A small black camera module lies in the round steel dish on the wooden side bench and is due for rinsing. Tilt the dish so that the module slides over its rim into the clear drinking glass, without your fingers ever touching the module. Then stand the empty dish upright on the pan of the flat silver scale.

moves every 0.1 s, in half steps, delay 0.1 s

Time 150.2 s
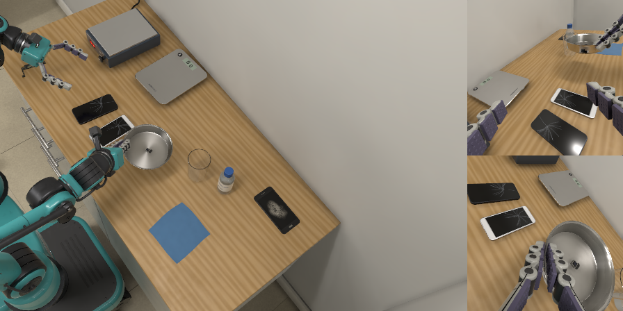C561 R460793411517565575598482494005e377721293 L418787466590539479479495402116e345714389

R554438511534498529500
R555444509534498529500
R559448506533498531500
R561454503533498531500
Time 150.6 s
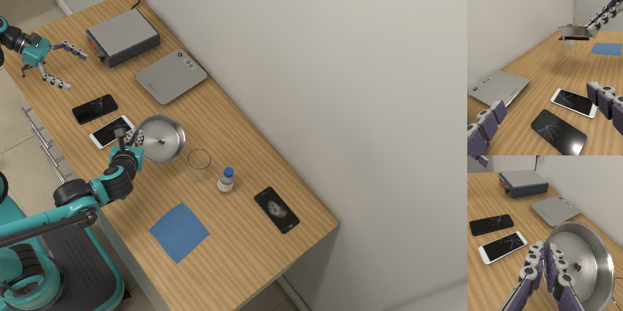C561 R472782413502547588600506494005e383717305 L418787466590539479479495402116e345714389

R563458499533498531500
R562464497533496531500
R560470496530496531500
R559476495529498530500
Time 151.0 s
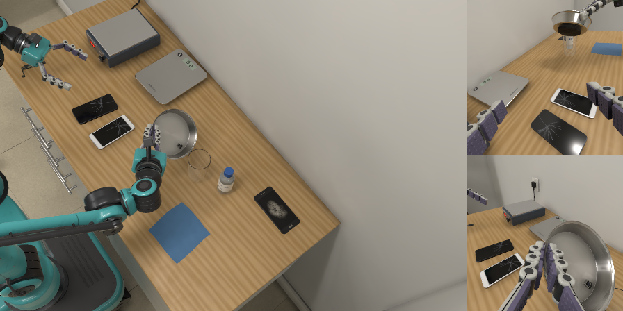C561 R481777413493531595597524499005e398714315 L418787466590539479479495402116e345714389

R551482492524498526500
R540486491521498519500
R523492492512500511500
R509494496
